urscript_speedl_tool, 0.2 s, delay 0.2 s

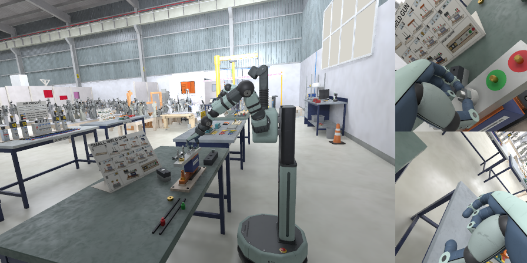R 153 204 2004, 0 100 0, -88 0 48, 26, tips 13 13 91, 13 66 91, 5 37 62, -8 34 55. L -51 354 1244, -1 100 0, 99 1 -17, 7, tips 15 -25 91, 15 -53 92, 6 -36 62, -8 -34 55. Base. Camera 518, -1 19 98, 100 6 0

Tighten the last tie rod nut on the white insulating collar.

speedl(in_tool([0.002, 0.000, -0.001, 0.00, 0.00, 0.00]), a=5) # right
rq_move(173) # right
set_thumb([0.000, 0.000, 0.000]) # right
set_index([0.000, 0.000, 0.000]) # right
set_middle([0.000, 0.000, 0.000]) # right
set_ring([0.000, 0.000, 0.000]) # right
speedl(in_tool([0.000, 0.000, 0.000, 0.00, 0.00, 0.00]), a=5) # left
rq_move(255) # left
set_thumb([0.008, -0.067, -0.041]) # left
set_index([0.011, 0.061, -0.050]) # left
set_middle([0.000, 0.000, -0.010]) # left
set_ring([0.000, -0.003, -0.006]) # left
set_base([0.000, 0.000, 0.00])
